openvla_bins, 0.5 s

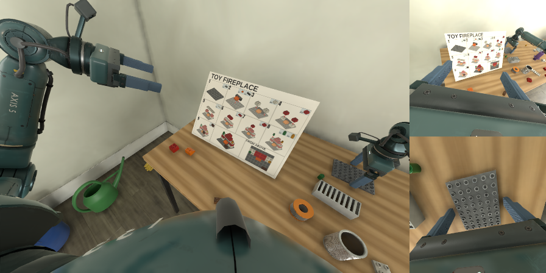R 576 140 539, 0 71 71, 61 -56 56, 110. L -138 -156 366, 82 5 57, 39 67 -63, 110. Base. Camera 499, 0 -71 -71

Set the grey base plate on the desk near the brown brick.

129 131 131 128 128 128 162 128 128 128 128 128 128 255 128 128 128
